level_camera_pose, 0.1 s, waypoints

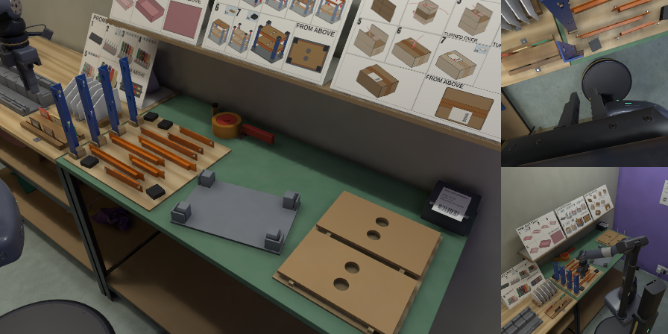R -609 527 1026, 0 100 0, 80 -1 -60, 20. Base. Camera 817, 1 62 79, 100 -2 0
R348632507500600500580499440020 B500500500

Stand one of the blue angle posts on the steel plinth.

R348632506 B502502500
